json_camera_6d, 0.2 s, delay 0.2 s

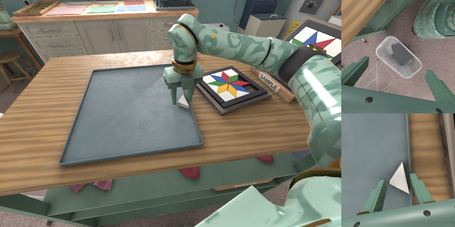R 41 -51 512, 1 67 75, 96 -22 18, 47. L -378 186 140, 0 66 75, 68 55 -49, 110. Base. Head -28 48. Camera 1310, 0 -67 -74
{"right": {"position": [0.041, -0.051, 0.512], "rotation": [-0.279, -0.714, 0.642, 0.960, -0.217, 0.177], "gripper": 0.047}, "left": {"position": [-0.378, 0.186, 0.140], "rotation": [0.733, -0.508, 0.452, 0.681, 0.549, -0.485], "gripper": 0.110}, "base": [0.000, 0.000, 0.000], "head": [-0.490, 0.837]}

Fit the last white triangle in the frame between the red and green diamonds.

{"right": {"position": [0.040, -0.051, 0.512], "rotation": [-0.279, -0.714, 0.642, 0.960, -0.214, 0.180], "gripper": 0.000}, "left": {"position": [-0.378, 0.186, 0.140], "rotation": [0.733, -0.508, 0.452, 0.681, 0.549, -0.485], "gripper": 0.110}, "base": [0.000, 0.000, 0.000], "head": [-0.491, 0.837]}
